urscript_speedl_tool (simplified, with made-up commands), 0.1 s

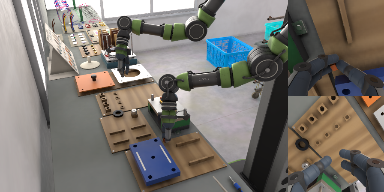R -121 571 1170, 0 100 0, 26 0 97, 15, tips 0 -17 146, 12 14 146, -12 15 146. L 75 707 813, -4 100 6, -3 6 -100, 0, tips 0 9 145, 12 -4 144, -12 -13 147. Base. Camera 737, -1 52 85, 100 3 0

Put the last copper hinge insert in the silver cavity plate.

right: speedl(in_tool([0.000, 0.000, 0.000, 0.00, 0.00, 0.00]), a=5)
right: rq_move(226)
right: set_thumb([0.000, 0.000, 0.000])
right: set_index([0.000, 0.000, 0.000])
right: set_middle([0.000, 0.000, 0.000])
left: speedl(in_tool([0.085, 0.089, -0.052, 0.09, -0.08, -0.43]), a=5)
left: rq_move(255)
left: set_thumb([0.000, 0.000, 0.000])
left: set_index([0.000, 0.000, 0.000])
left: set_middle([0.000, 0.000, 0.000])
set_base([0.000, 0.000, 0.00])
